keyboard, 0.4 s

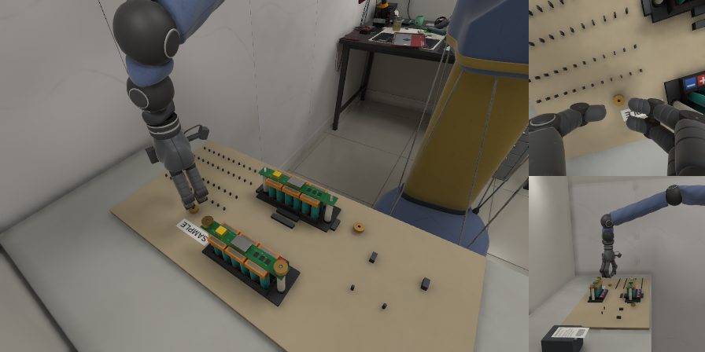R -206 455 445, 1 100 0, 55 0 -83, 30, tips 0 -27 159, 15 26 160, -15 26 160. Base. Camera 529, -3 67 74, 100 5 0

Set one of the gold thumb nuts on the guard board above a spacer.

> f30 x1
